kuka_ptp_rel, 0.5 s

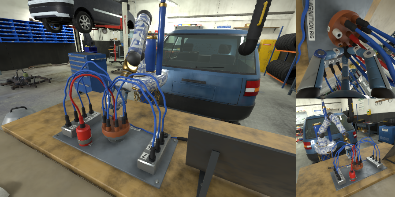R joints -40 41 -20 98 -26 15 64, 643 194 142, 57 -7 -82, 80 -19 57, 12, tips 0 -13 144, 12 7 144, -13 6 145. Torso joints 584. Base. Camera 1089 559 432, -84 -37 -39, -41 91 3

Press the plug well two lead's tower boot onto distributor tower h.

PTP_REL {A1 0.33, A2 1.10, A3 -0.14, A4 -0.23, A5 0.03, A6 -0.96, A7 0.08}
GRIP(0.6)
SET_middle({middle_x 1.1, middle_y 0.3, middle_z 0.0})
